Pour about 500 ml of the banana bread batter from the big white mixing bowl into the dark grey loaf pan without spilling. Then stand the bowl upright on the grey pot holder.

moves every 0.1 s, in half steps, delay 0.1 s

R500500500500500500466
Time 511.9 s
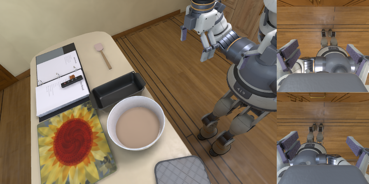C553 R537596365500600500457500590120e551572422 L573596322500600500456500590120e619572285

R498502498498502500500
R495504495496506501500
R489508490490512503500
R484510486483518504500
R479516481477526505500
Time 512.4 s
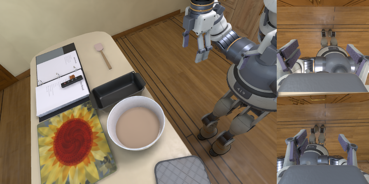C553 R535597364498600494463505593086e550573424 L573596322500600500456500590120e619572285

R471522474471532506500e485516536
R466524469466538509500e472528540
R462526466462542509500e464536541
R462526466460544508500e464540541
R461528464460546508500e464542537
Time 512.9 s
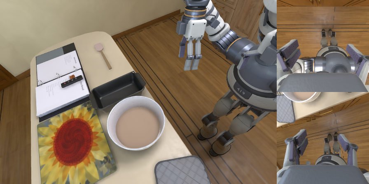C553 R527603356486594470492529595086e544579433 L573596322500600500456500590120e619572285

R461528464460544510500e465544531
R461526464460544510500e466544527
R462526466460544508500e467544521
R460524466460544508500e473538516
R460528466462544509500e482526510
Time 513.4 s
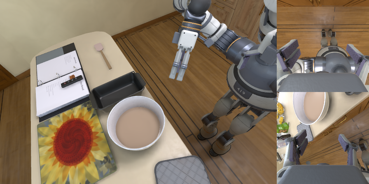C553 R518609349467581452520555581086e538587438 L573596322500600500456500590120e619572285

R460526466460544510500e492514503
R462526468462544511500e494506497
R464526469462542509500
R468522473469536508500
R475516478473528506500e489506478
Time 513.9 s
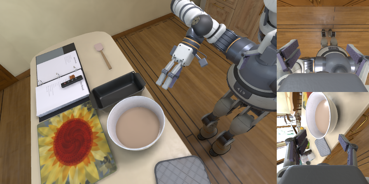C553 R508616340441561447540579546086e535590438 L573596322500600500456500590120e619572285

R480512483481522505500e485512480
R488508488485516504500e485514480
R491506493e487514490
R496500497496504501500
hold
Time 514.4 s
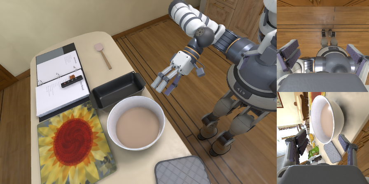C553 R505618338433553448542585532086e532593434 L573596322500600500456500590120e619572285

hold
R500502500
R498506500
R494512497
R491524495
R487534490
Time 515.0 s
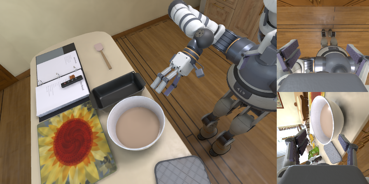C553 R505619337433553448542585532086e531594434 L573596322500600500456500590120e619572285

R482548487
R478556485
R476562482
R476562482e476538482
R476562482e473548480
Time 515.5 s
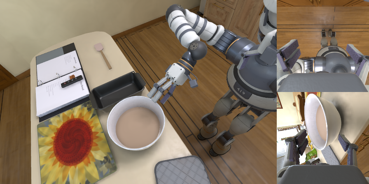C553 R500632334433553448542585532086e527600430 L573596322500600500456500590120e619572285

R476560484e472554484
R480554487e478548487 Le496502499
R483546489500500500490e482546487
R489526492
R495520495
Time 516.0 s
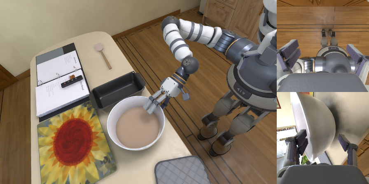C553 R495644330433553448542585532086e522610427 L573596322500600500456500590120e618572284

hold
R498504498
hold
R500500500500500500470
hold
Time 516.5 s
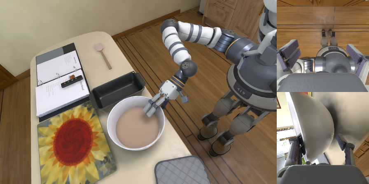C553 R494646330433553448542585532073e522611426 L573596322500600500456500590120e618572284

hold
hold
R498498498
R500494500
R504488503495500505492
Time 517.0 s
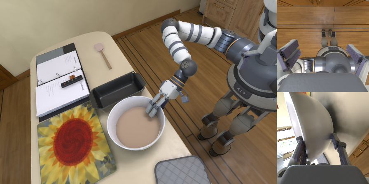C553 R495646330434556449544583534048e522611426 L573596322500600500456500590120e618572284

R507478507
R511466508
R511450508495500507504
R507446505
R502446502
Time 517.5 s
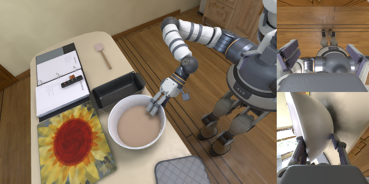C553 R497642332437559450547580536049e523607427 L573596322500600500456500590120e618572285

R501450504
R503462505
R502470502
R502486500490500513490
hold
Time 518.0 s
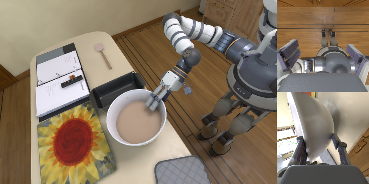C553 R497635332435558450546582535051e525604428 L573596322500600500456500590120e618572285

hold
hold
R500490502493500509494
hold
hold
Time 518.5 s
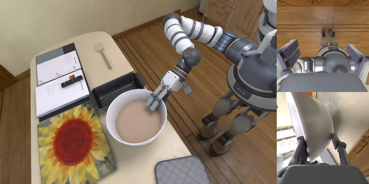C553 R497635332435557449545582535048e524604428 L573596322500600500456500590120e618572284

hold
R503486507
R504480515493502509500
R504470531493504509500
R506462545495506507500
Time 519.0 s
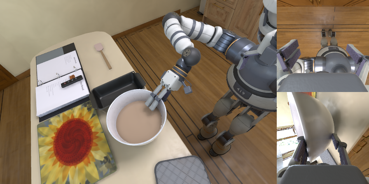C553 R497635333436558449546582535050e525604429 L573596322500600500456500590120e618572284

R509456564497508506500
R511452578500510502500e518496559
R510446596502512498500e522500570
R513444607505512495500e530496573
R514446611505514493500
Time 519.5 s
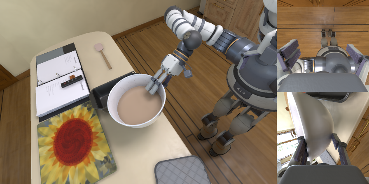C553 R499626348437564456552577536050e529602440 L573596322500600500456500590120e619572284

R516448610505514491500
R515450607508514489500
R513454603508512487500
R511460593508512489500
R511464580505510493500
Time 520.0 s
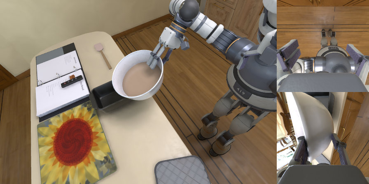C553 R503615377448580471570560538049e537599454 L573596322500600500456500590120e618572284

R509468566503508494500
R507474551501506496500
R505482533500504500500
R505486521
R505488509497502508500
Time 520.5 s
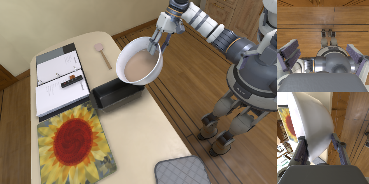C553 R504611390456587479578549538049e539599457 L573596322500600500456500590120e618572284

hold
hold
hold
R502488500
hold
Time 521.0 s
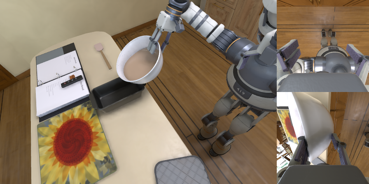C553 R504611391456587479579549537049e540599458 L573596322500600500456500590120e618572284

hold
hold
hold
hold
hold
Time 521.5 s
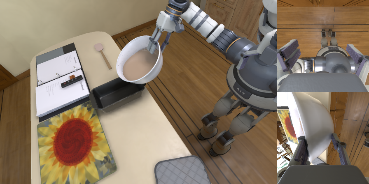C553 R504611391456587479579549537049e540599457 L573596322500600500456500590120e618572284

hold
hold
hold
hold
hold
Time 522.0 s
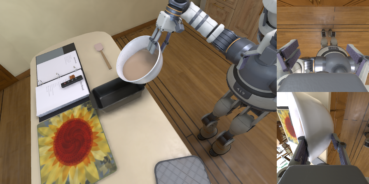C553 R504611391456587479579549537049e540599457 L573596322500600500456500590120e618572284

hold
hold
hold
R502484498497500508500
R500480498499500506500
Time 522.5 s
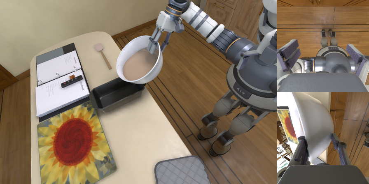C553 R504611391456587479579549537049e540599457 L573596322500600500456500590120e618572284

R498478498500500502500e495500493
R498480498500502502500e493502493
R498482498500500500500e495498491
R496482497502500498500e499490490
R495482495503500496500e500490488
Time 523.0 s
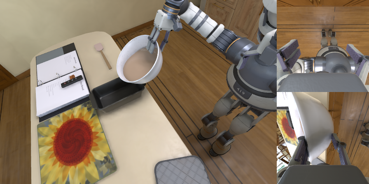C553 R503609390461591482582542539049e538597453 L573596322500600500456500590120e618572284

R495480495502500498500e500488486
R495480495502502498500e502490488
R495480495502500498500
R493482495503500496500
R493482495503500496500
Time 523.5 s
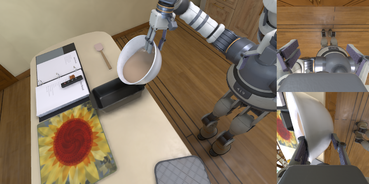C553 R501607389472595487586531541048e536594447 L573596322500600500456500590120e618572284

R491484495503502496500
R493482495502500498500
R493484495500500498500
R493482495500500500500
R493484495500500500500e509488491
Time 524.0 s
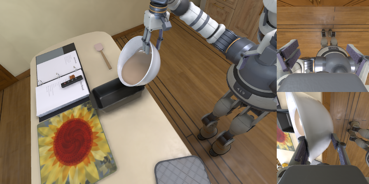C553 R498606388482598492589519542048e535591439 L573596322500600500456500590120e618572284

R493484495502500500500e512486490
R494482497500500500500e513484494
R496482497500502502507e513484494
R498482498499502504500e514486498
R499486496499500504500e512490500
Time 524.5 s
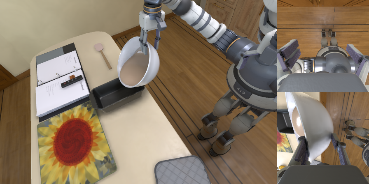C553 R497605387488599495590513542047e536588435 L573596322500600500456500590120e619572284

R498484498e510492499
R498484498497500506500e510492501
R498486498499500506500e510494501
R500484498499500504500e510492499
R500484498e510492503
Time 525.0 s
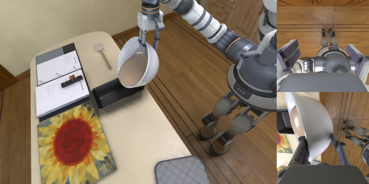C553 R496605387490599496590511543047e537586432 L573596322500600500456500590120e618572284

R498488498e509498505
R498486498497500506500e510494503
R500486498497500504500e510494503
R502484500e510492503
R500486500499500506500e510494503
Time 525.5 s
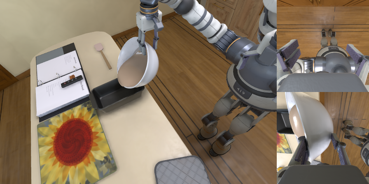C553 R495604386492600497590508543047e537585430 L573596322500600500456500590120e619572284

R498488498e510496503
R498486498497500506500e510496503
R500484498497500506500e509494505
Re509494505
R500486498499500506500
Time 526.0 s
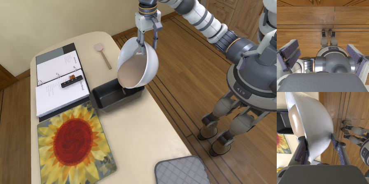C553 R495604386493600497590508543047e538584429 L573596322500600500456500590120e618572284

R500488498497500506500
hold
R502484500494500511500
hold
hold
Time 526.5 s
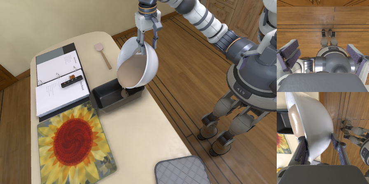C553 R495604386492600497590509543047e538584429 L573596322500600500456500590120e618572284

hold
hold
hold
hold
hold
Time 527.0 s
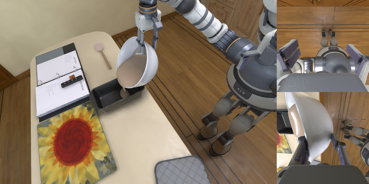C553 R495604386492600497590509543047e538584429 L573596322500600500456500590120e618572284

hold
hold
hold
hold
hold
